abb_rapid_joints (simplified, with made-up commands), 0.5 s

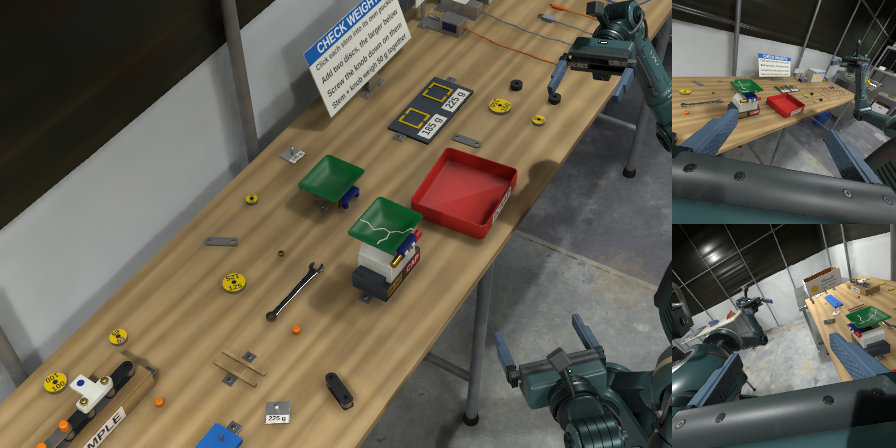R joints 51 53 3 100 -45 88 -18, 384 -256 339, 8 99 -14, 97 -11 -20, 110. L joints 26 45 43 135 -67 90 4, 313 260 292, 57 -80 -18, -81 -59 5, 110. Torso joints 261. Base. Camera 199 1071 1395, 32 -60 -73, -91 -42 -6
T_ROB_R: MoveAbsJ [51.2,53.5,2.7,100.3,-44.8,88.0,-17.9], v10, fine, tool0;
T_ROB_R: g_MoveTo 110.0;
T_ROB_L: MoveAbsJ [26.1,44.7,43.1,134.8,-67.4,90.2,3.7], v10, fine, tool0;
T_ROB_L: g_MoveTo 110.0;
Set_torso [260.5];
Set_base [0.0,0.0,0.0];

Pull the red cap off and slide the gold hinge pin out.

T_ROB_R: MoveAbsJ [51.2,53.5,2.8,100.3,-44.7,88.0,-18.0], v150, fine, tool0;
T_ROB_L: MoveAbsJ [26.1,44.7,43.0,134.8,-67.5,90.2,3.8], v150, fine, tool0;
Set_base [28.0,57.1,-0.7];
